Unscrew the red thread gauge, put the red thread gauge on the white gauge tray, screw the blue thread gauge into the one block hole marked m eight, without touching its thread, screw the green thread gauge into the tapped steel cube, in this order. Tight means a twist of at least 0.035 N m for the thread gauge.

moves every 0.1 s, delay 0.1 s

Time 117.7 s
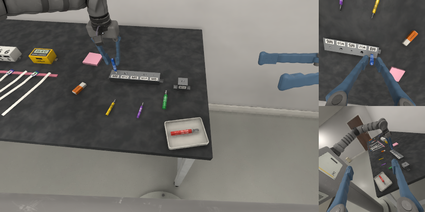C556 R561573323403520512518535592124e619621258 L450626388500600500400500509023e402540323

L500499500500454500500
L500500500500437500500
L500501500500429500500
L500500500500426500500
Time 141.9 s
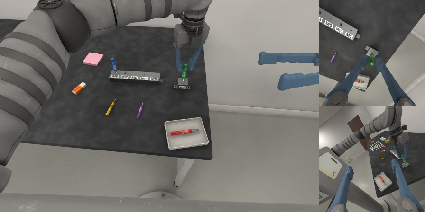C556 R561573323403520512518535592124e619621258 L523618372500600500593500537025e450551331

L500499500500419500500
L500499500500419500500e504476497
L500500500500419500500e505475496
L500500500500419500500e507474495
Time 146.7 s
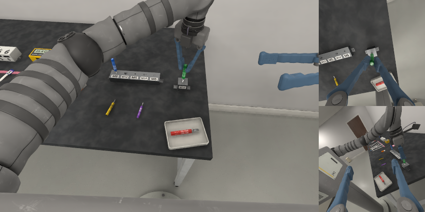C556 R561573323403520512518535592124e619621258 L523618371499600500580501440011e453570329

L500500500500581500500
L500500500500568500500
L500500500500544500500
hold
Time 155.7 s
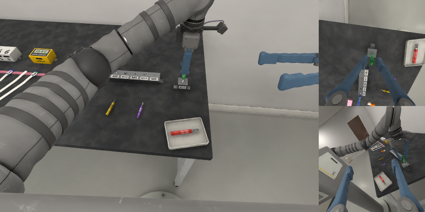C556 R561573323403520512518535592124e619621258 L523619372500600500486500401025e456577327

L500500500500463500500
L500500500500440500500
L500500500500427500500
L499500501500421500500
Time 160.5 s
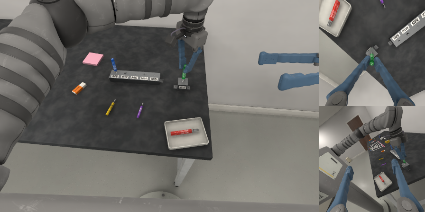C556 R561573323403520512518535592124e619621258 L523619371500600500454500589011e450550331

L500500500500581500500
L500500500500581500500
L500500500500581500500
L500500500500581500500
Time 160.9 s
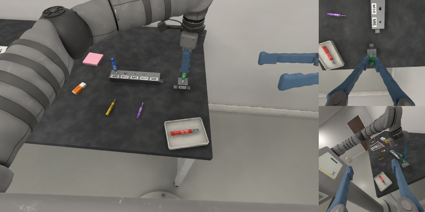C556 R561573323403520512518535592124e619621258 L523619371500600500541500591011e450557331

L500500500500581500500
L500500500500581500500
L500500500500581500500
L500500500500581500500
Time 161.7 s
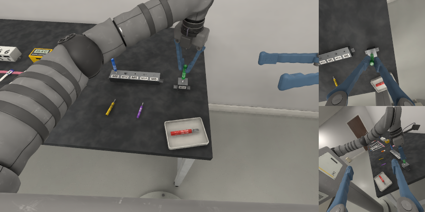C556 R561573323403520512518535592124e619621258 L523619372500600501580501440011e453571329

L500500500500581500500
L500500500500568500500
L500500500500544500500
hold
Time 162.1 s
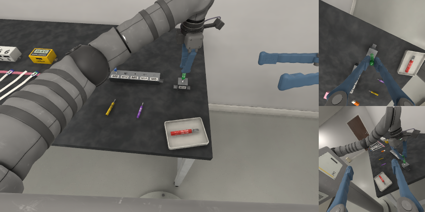C556 R561573323403520512518535592124e619621258 L523619371500600500506500400011e455576328

hold
hold
hold
hold
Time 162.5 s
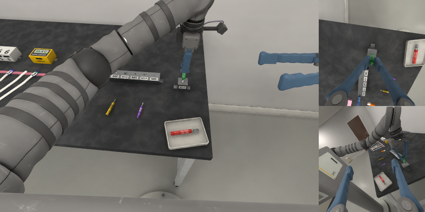C556 R561573323403520512518535592124e619621258 L523619372500600500487500401011e456577327

L500500500500500500514
hold
hold
hold
hold
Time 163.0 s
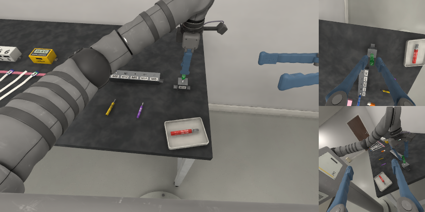C556 R561573323403520512518535592124e619621258 L523619372500600500487500401025e456577327

hold
L500500500500487500500
L500500500500463500500
L500500500500441500500
L500500500500427500500
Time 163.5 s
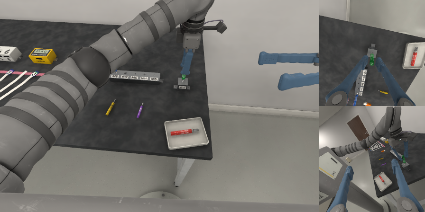C556 R561573323403520512518535592124e619621258 L523619372500600500500500400025e456576328

L499500500500421500500
L499500501500419499500
L500500500500419499500
L500500500500419499500
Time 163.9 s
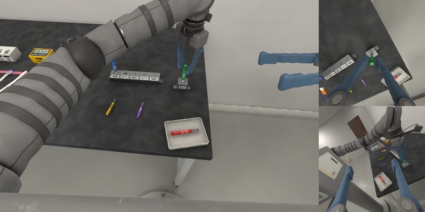C556 R561573323403520512518535592124e619621258 L523619372499600500574501432025e453570329

L500499500500419500500
L500499500500419500500
L500500500500419500500
L500500500500419500500
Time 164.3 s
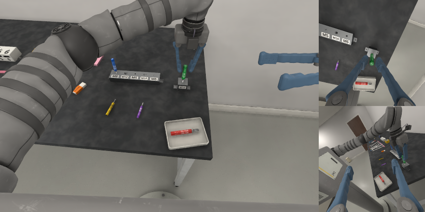C556 R561573323403520512518535592124e619621258 L523619371500600500599500515025e451564331

L500500500500419500500
L499500500500419499500
L499499501500418499500
L499500501500418499500
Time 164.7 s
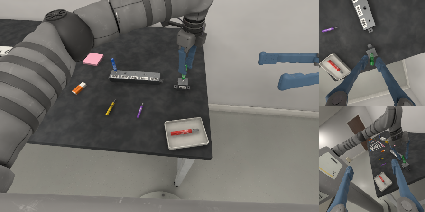C556 R561573323403520512518535592124e619621258 L523619371500600500550500587025e450557331

L500500500499419500500
L500500500499419500500
L500499500500419500500
L500500500500419500500
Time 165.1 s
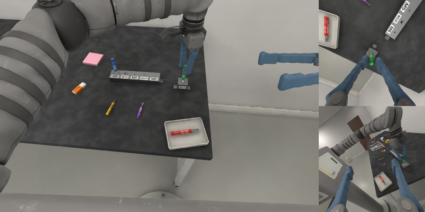C556 R561573323403520512518535592124e619621258 L523619372500600500463500593025e450551331

L500499500500419500500
L500500500500419500500
L500500500500419500500
L500500500500419500500
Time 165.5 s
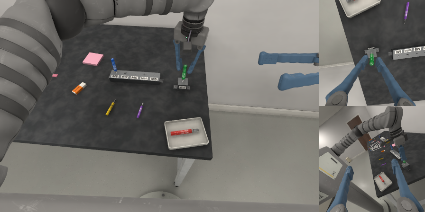C556 R561573323403520512518535592124e619621258 L523619372500600500404500529025e451543330

L500499500500419500500e508474494
L500499500500419500500e510473493
L499500500500419500500e511473492
L500500500500419500500
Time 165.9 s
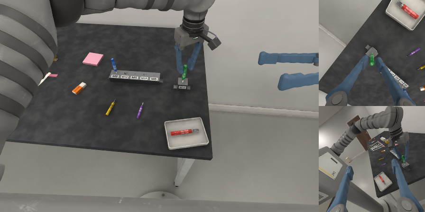C556 R561573323403520512518535592124e619621258 L523619371500600500417500444025e454536329

L500500501500432500475
L500499501501456500500
L500499501501478500500
hold
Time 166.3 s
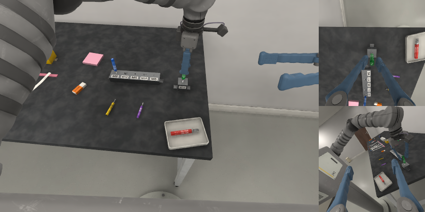C556 R561573323403520512518535592124e619621258 L523619372500600500480500402025e458529326

hold
L500500500
hold
hold
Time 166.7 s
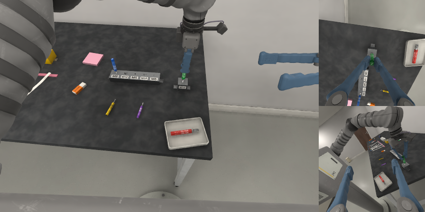C556 R561573323403520512518535592124e619621258 L523619372500600500487500401011e458529326

L500500500500514500500
L500500500500537500500
L500500500500560500500
L500500500499573500500
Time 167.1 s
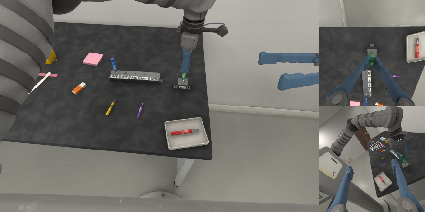C556 R561573323403520512518535592124e619621258 L523619372500600501466500406011e457530327

L500500500499578500500e488523507
L500500500499580500500e490523507
L500500500499581500500e491523506
L500500500499581500500e492524505
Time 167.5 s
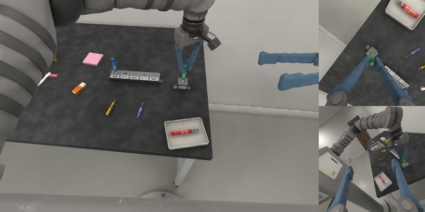C556 R561573323403520512518535592124e619621258 L523619371500600500407500464011e453537329

L500500500499581500500e493524505
L500500500499581500500e494524504
L500500500500581500500e495524503
L500500500500581500500e496524502
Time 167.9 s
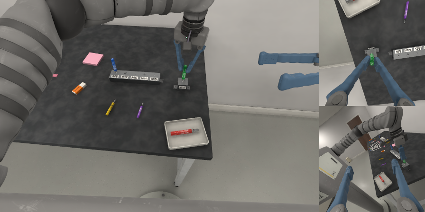C556 R561573323403520512518535592124e619621258 L523619371500600500414500551011e451544330

L500500500500581500500e497524502
L500500500499581500500e498523501
L500500500499581500500
L500500500499581500500
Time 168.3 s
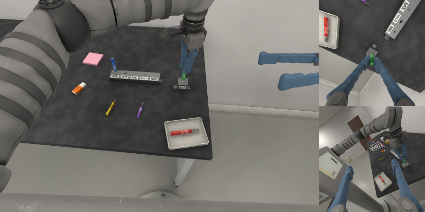C556 R561573323403520512518535592124e619621258 L523620371500600500486500599011e450552331

L500500500500581500500
L500500500500581500500
L500500500500581500500
L500500500500581500500
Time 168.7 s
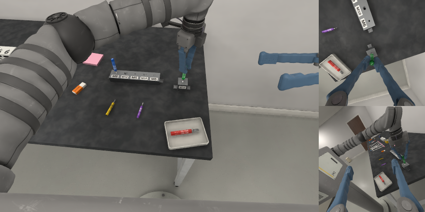C556 R561573323403520512518535592124e619621258 L523620371500600500569500573011e451559331

L500500500500581500500
L500500500499581500500
L500500500499581500500
L500500500499581500500
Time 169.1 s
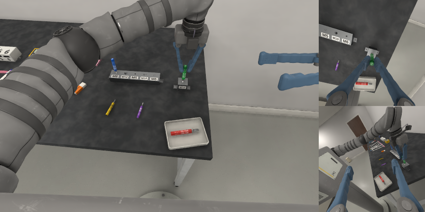C556 R561573323403520512518535592124e619621258 L523620371499600500600501492011e452566330

L500500500500582500500
L500500500500582499500
L500500500500581499500
L500500500500581500500
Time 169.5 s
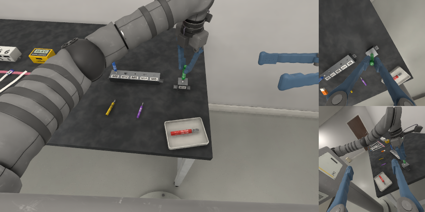C556 R561573323403520512518535592124e619621258 L523620371500600500556500417011e454572329

L500500500500568500500
L500500500500544500500
hold
hold
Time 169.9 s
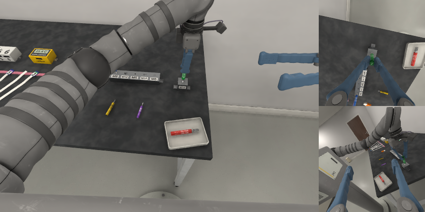C556 R561573323403520512518535592124e619621258 L523620372500600501491501400011e456577327

hold
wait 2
L500500500500500500514
hold
hold
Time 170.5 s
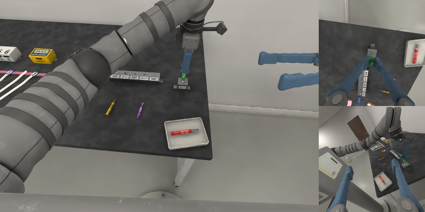C556 R561573323403520512518535592124e619621258 L523620372500600501487501401011e456578327

hold
hold
hold
L500500500500487500500
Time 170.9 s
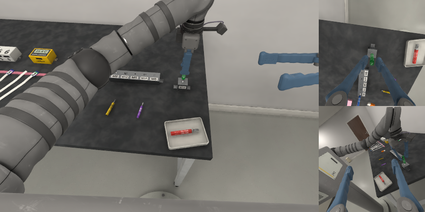C556 R561573323403520512518535592124e619621258 L523620372500600501487501401025e456578327

L500500500500463500500
L500500500500441500500
L500500500500427500500
L500500500500421500500
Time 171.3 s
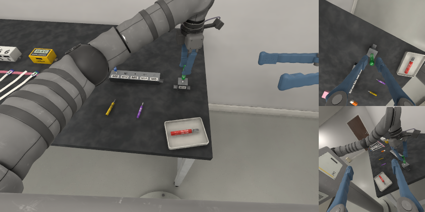C556 R561573323403520512518535592124e619621258 L523620371500600501527501404025e455575328

L499500501500419500500
L500500500500419499500
L499500500500419499500
L500499500500419499500
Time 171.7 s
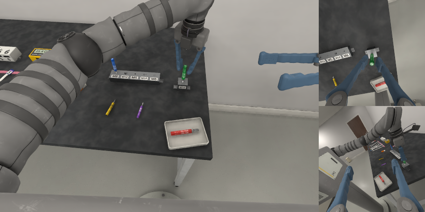C556 R561573323403520512518535592124e619621258 L523620372499600500592501460025e453569330

L500500500500419500500
L500500500500419500500
L500500500500419500500
L499500500500419499500
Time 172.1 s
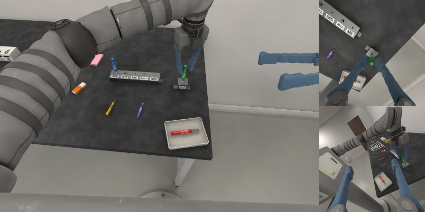C556 R561573323403520512518535592124e619621258 L523620371499600500588500547025e451563331

L500499500500419499500
L500499501500419499500
L500500500499419500500
L500500500499419500500
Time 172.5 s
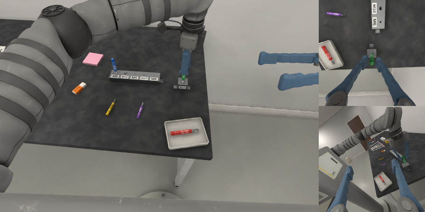C556 R561573323403520512518535592124e619621258 L523620372500600500519500598025e450556331

L500500500500418500500
L500500500500418500500
L500500500500419500500
L500499500500419500500
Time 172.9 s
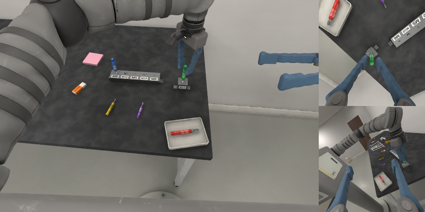C556 R561573323403520512518535592124e619621258 L523620371500600500434500575025e450549331

L500499500500419499500
L500499500500419499500
L499500500500419500500
L500500500500419500500e509474494
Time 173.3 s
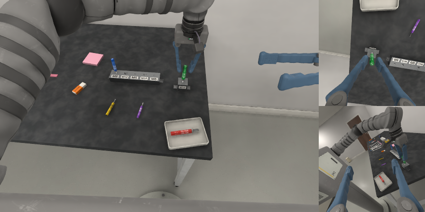C556 R561573323403520512518535592124e619621258 L523620372500600500400500496025e452542330

L500500500500419500500e511474493
L500500501500419500500e512474492
L500499501500419500500
L500499501500432500475
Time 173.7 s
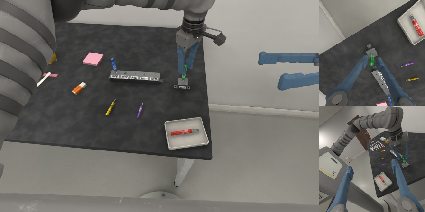C556 R561573323403520512518535592124e619621258 L523620371500600500441500419025e455534328

L499499501500456500500
hold
L499500500500492500500
L500500500
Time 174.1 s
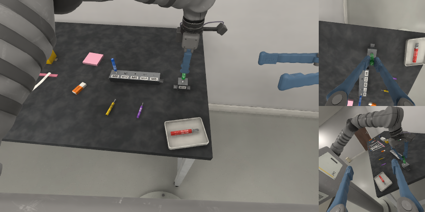C556 R561573323403520512518535592124e619621258 L523620372500600500485500401011e458530326

hold
L500500500500513500500
L500500500500537500500
L500500500500560499500
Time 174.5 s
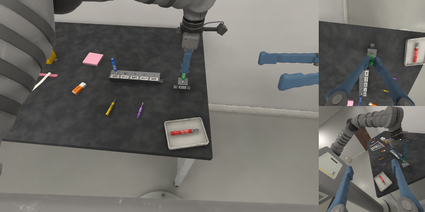C556 R561573323403520512518535592124e619621258 L523620372500600500480500402011e458530326

L500500500500573499500e487520507
L500500500500579500500
L500500500500580500500
L500500500500581500500
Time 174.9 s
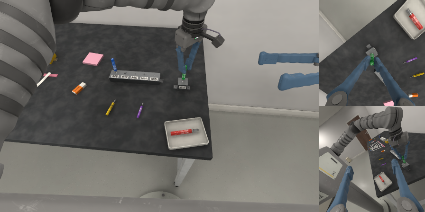C556 R561573323403520512518535592124e619621258 L523620371500600501417500445011e454535329

L500500500499581500500
L500500500499581500500
L500500500499581500500
L500500500499581500500e496522503
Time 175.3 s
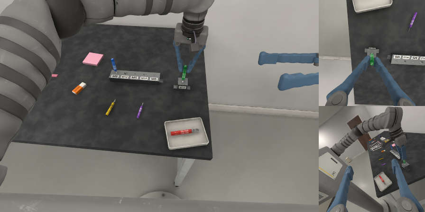C556 R561573323403520512518535592124e619621258 L523620372500600500405500530011e451544330

L500500500500581500500e497521502
L500500500500581500500e498521501
L500500500500581500500e498522501
L500500500500581500500e499522500
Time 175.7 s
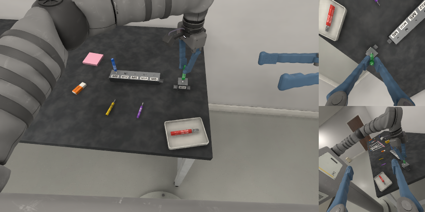C556 R561573323403520512518535592124e619621258 L523620372500600500464500593011e450551331

L500500500500581500500
L500500500500581500500
L500500500499581500500
L500500500500581500500
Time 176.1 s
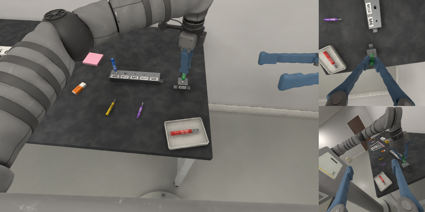C556 R561573323403520512518535592124e619621258 L523620371500600500551500586011e450558331

L500500500500581500500
L500500500500581500500
L500500501500581500500
L500500500500581500500
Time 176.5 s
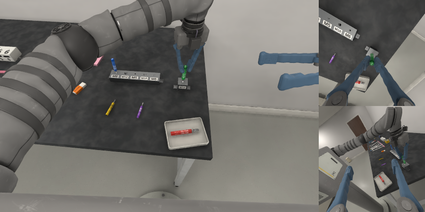C556 R561573323403520512518535592124e619621258 L523620371500600500599500514011e451565330

L500500500500581500500
L500500500500582500500
L500500500500582500500
L500500500499581500500
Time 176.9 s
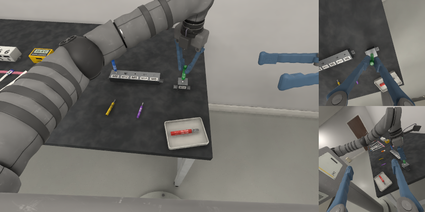C556 R561573323403520512518535592124e619621258 L523620371500600500573501431011e453571329

L500500500499581500500
L500500500499568500500
L500500500500544500500
hold
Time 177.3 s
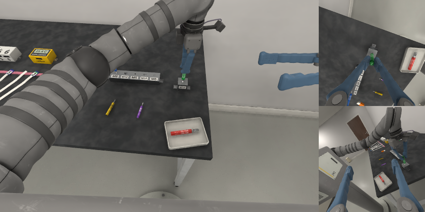C556 R561573323403520512518535592124e619621258 L523620372500600500498500400011e455576328

hold
hold
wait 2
L500500500500500500514
hold
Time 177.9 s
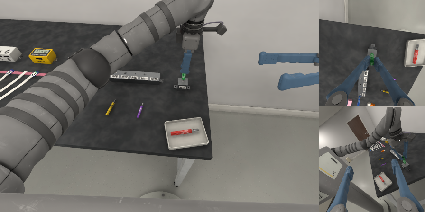C556 R561573323403520512518535592124e619621258 L523620372500600500487500401011e456578327

hold
hold
hold
hold
L500500500500488500500
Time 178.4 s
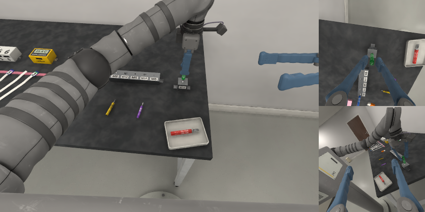C556 R561573323403520512518535592124e619621258 L523620372500600500487500401025e456578327

L500500500500465500500
L500500500500445500500
L500500500500432500500
L500500500500427499500
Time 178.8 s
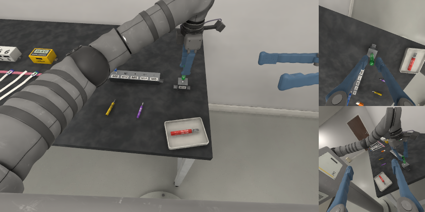C556 R561573323403520512518535592124e619621258 L523620372500600501516501401025e455576328

L500500501500425499500
L500500500500424499500
L500500500500424500500
L499500500500424500500
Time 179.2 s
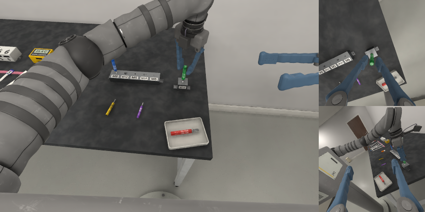C556 R561573323403520512518535592124e619621258 L523620372500600500583500444025e453570330

L500500500500424500500
L500500500500424500500
L500500500500424499500
L500499500500425499500
